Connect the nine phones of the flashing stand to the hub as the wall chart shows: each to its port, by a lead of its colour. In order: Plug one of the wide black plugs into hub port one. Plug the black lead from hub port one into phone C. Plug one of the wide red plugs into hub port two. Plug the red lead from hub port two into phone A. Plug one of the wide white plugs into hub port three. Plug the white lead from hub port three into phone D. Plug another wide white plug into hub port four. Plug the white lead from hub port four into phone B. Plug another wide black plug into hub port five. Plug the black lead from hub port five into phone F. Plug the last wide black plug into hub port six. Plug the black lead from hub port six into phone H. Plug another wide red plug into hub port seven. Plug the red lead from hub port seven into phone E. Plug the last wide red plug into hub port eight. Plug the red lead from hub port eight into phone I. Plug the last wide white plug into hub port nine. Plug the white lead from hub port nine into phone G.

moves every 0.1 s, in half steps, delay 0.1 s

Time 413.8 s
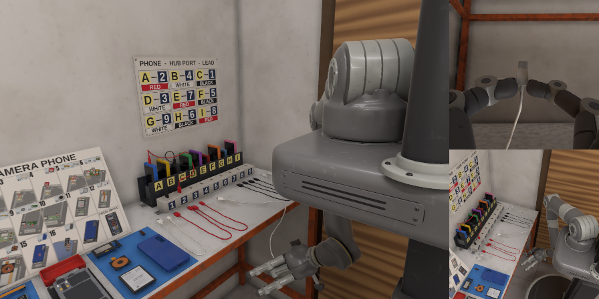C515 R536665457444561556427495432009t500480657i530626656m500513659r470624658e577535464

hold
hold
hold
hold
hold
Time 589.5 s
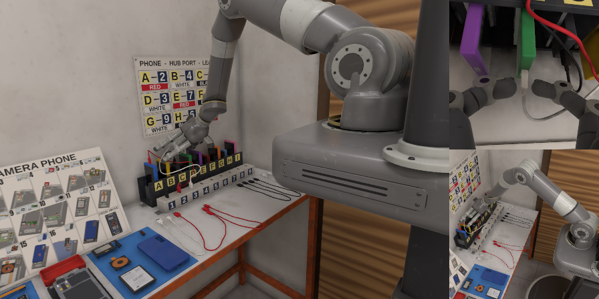C515 R451575533446574541435495424018t500479658i530626656m500520660r470623659e511450443

R522486483
R531480476i500501500
R536476471r500503497
R537474469
R534476471
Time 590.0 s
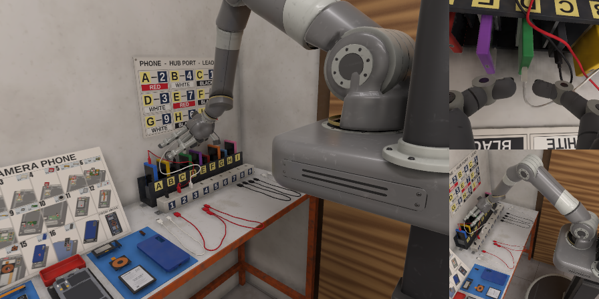C515 R458570528446573541435495424019t500478658i530625656m500520660r470623659e514443440

R527482479
R517490487
R508496495
hold
hold
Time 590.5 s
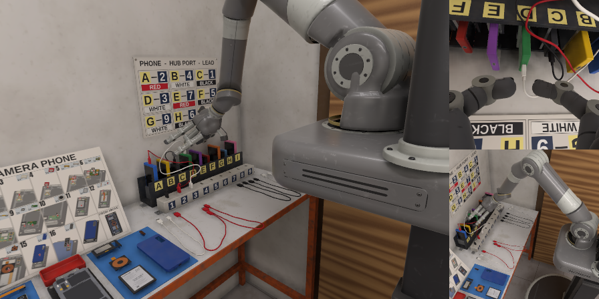C515 R465566523446573541435495424019t500478658i530625657m500520660r470622659e517437437

R505498491t500496500m500504500
R512492479
R522486464
R530480450
R538478437
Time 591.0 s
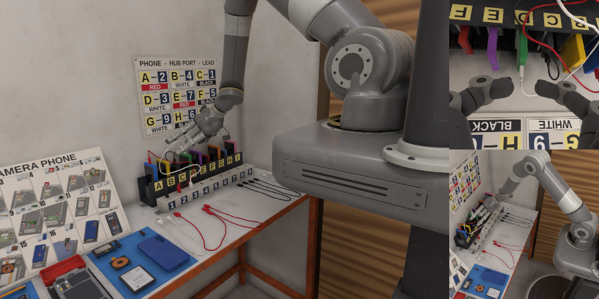C515 R467564519446574541435495424025t500475658i530625657m500524660r470622659e518433434

R542478430501498498500
R539484428503494495500
R534492432505492491500
R526502437508486486500
R520512440511482481500
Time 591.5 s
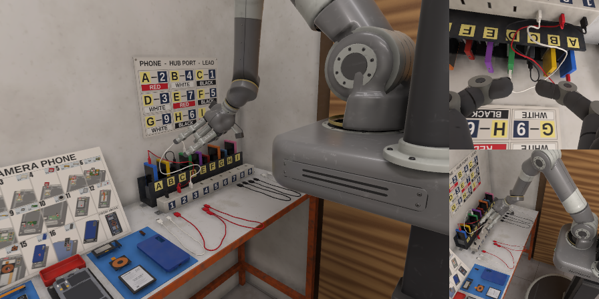C515 R478559500447574542438500422027t500474658i530625657m500524660r470622659e522422423

R514518445513480478500
R509522450515478479500
R506522452515478479500
R503522455514478476500
R500522458514478476500
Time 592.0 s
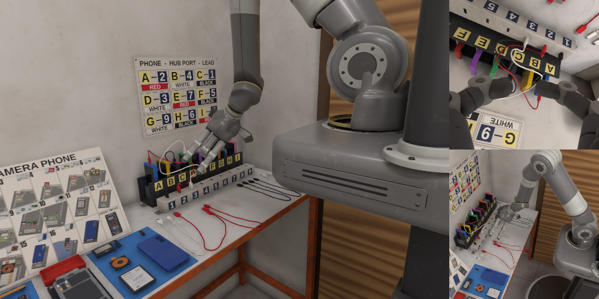C515 R482564485454578542457521412027t500474658i530625657m500524660r470622659e514421413

R498522461513478478500
R496522465512476477500
R495522466512476477500
R492522467512476477500
R489522468512476477500
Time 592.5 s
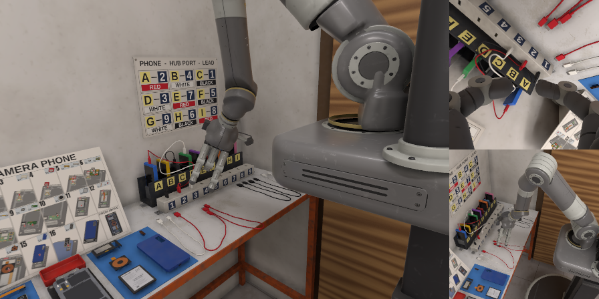C515 R482570474462582542485540409027t500474658i530625657m500524660r470622659e503424403

R488522469512476477500
R487522471511476478500
R485522475509476477500
R484522476509476477500
R483522478509476477500
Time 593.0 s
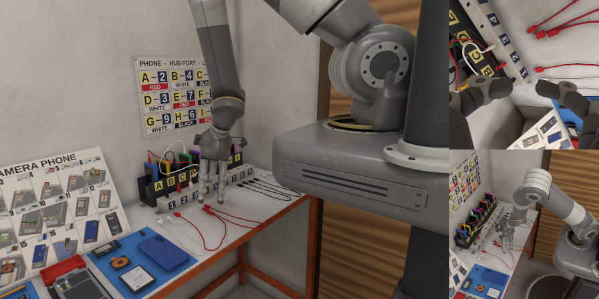C515 R478577466470585543517549414027t500474658i530625657m500524660r470622659e491430390

R480522479509476477500
R478522482507474476500
R478522482507474476500
R476522486506474478500
R474522485504474477500
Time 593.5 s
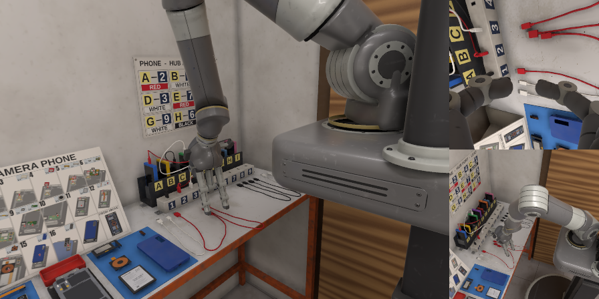C515 R473583460479588543548548426027t500474658i530625657m500524660r470622659e483438379

R472520488504474477500
R473522491504476477500
R470522491503474479500
R467522492502474478500
R466522494502474478500
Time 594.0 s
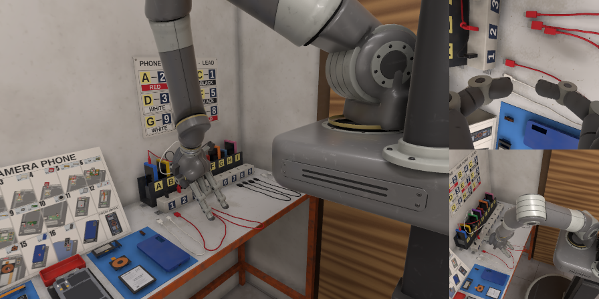C515 R465589457488590543575537444027t500474658i530625657m500524660r470622659e480443376

R464522497502474478500
R463522499502474478500
R460520501501472479500
R457522505499472478500
R453522509499474478500
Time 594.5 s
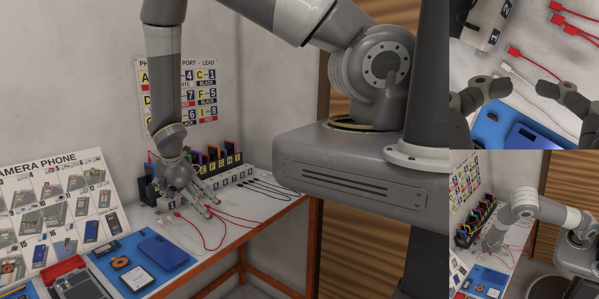C515 R455595456497591542593519467027t500474658i530625657m500524660r470622659e481444390

R451520512498474480500
R451522512498474480500
R458528512497478482500
R463534511497482486500
R477534507500488493500
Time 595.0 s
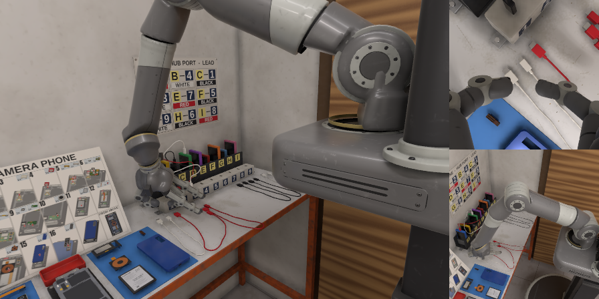C515 R442602459505591541600498491027t500474658i530625657m500524660r470622659e481453408

R489530503499494497500
R496524500
R497516501
R500508500
hold
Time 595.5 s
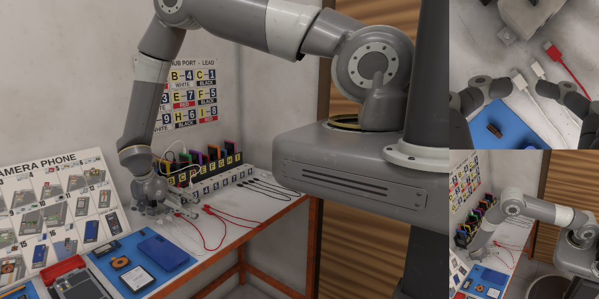C515 R439610460507591540600494497027t500474658i530625657m500524660r470622659e478461411

hold
hold
R500504500
R500510500
R502518501
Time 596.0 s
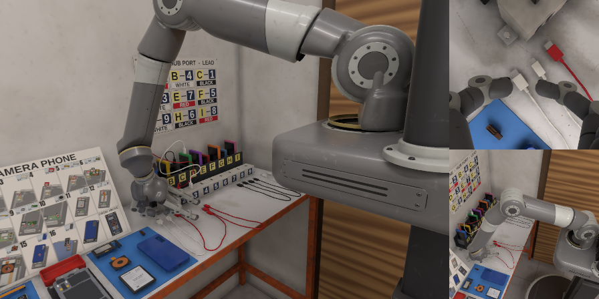C515 R439611460507591540600494497027t500474658i530625657m500524660r470622659e478461411

R502522501
R500522500
R500520500
R500514500
R501510498
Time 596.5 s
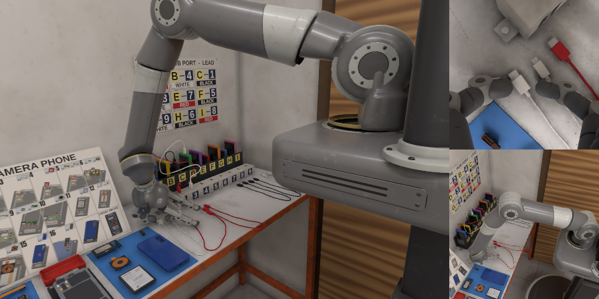C515 R439616460507591540600494497027t500474658i530625657m500524660r470623659e476466411

R503508499r500504496
R502506501502500501500
Rr500505495
Rt500499501
Rt500504501m500496500r500502498
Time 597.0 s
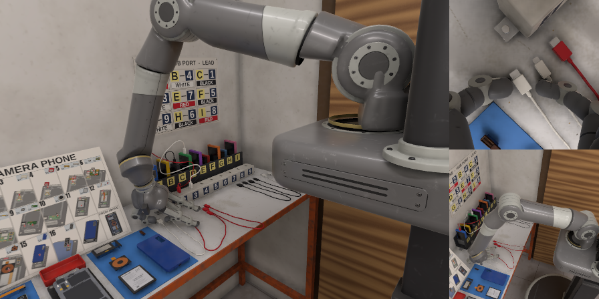C515 R439617460507591541600493497026t500474657i530625657m500524660r470624657e476467411

Rm500495500r500500499
hold
Rt500503500m500495500
Rt500498500m500499500r500501499
R502504501t500504498i500498502m500491496r500499501
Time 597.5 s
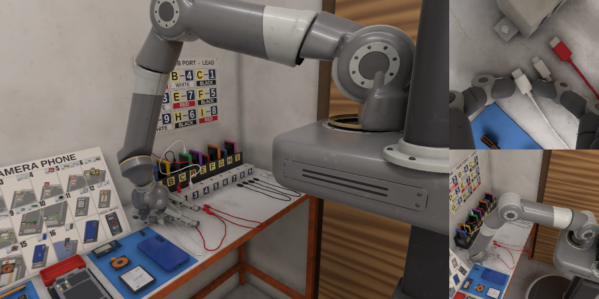C515 R439617460507591541600493497019t500477658i530625657m500519660r470623658e476467411

Rt500510495i500495505m500483491r500496504
Rt500514493i500492507m500478487r500492507
Rt500513494i500492507m500482491r500489509
Rt500513494i500492506r500490508
Rt500514493i500491506r500490508
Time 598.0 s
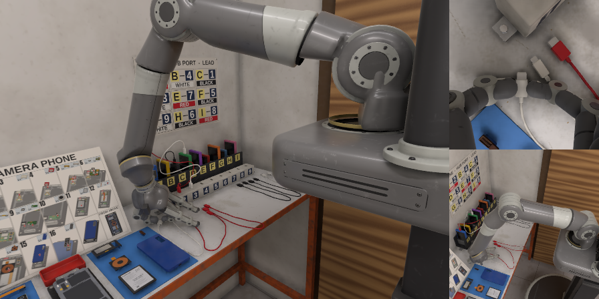C515 R439617460508591540600493497009t500480657i530617664m500513658r470622660e476467411

Rt500515492i500493505m500481489r500489508
Rt500515492i500492505m500480488r500488509
Ri500508494r500505496
Ri500510492r500508493
Ri500512491r500509492
